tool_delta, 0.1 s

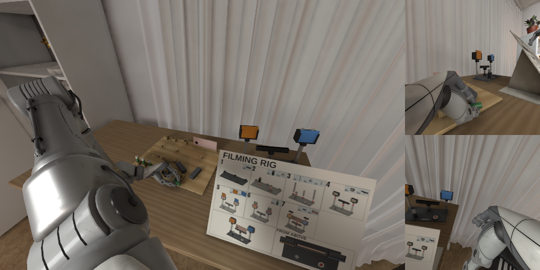R 532 266 206, -26 96 13, 56 4 83, 104, tips 9 -10 133, 25 112 135, 7 113 135, -11 113 131. L -120 557 465, 71 67 -20, -59 42 -69, 1, tips 17 -39 134, 17 -63 135, 7 -49 68, -11 -47 60. Base. Head 46 33. Camera 586, 0 55 84, 100 0 0

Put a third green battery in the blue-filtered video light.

R500500500 L511492488500500500499t501485495i502514495m500500500r500500500 B500500500
